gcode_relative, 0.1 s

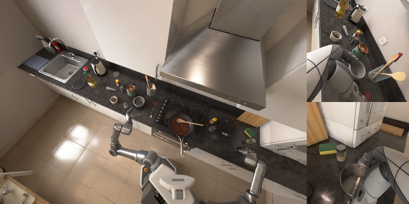R 790 -350 118, 33 28 -90, 64 -77 0, 80, tips 11 4 134, 25 99 136, 7 101 135, -12 97 131. L 243 639 300, 93 2 -37, 15 -93 32, 104, tips 9 10 133, 25 -112 135, 6 -113 135, -11 -113 131. Base. Camera 47 226 1338, 33 32 -89, 72 -69 2

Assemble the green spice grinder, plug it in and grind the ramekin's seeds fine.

T1 G91 G1 X-8.4 Y1.5 Z18.0 A0.0 B0.0 C1.0 S65.5
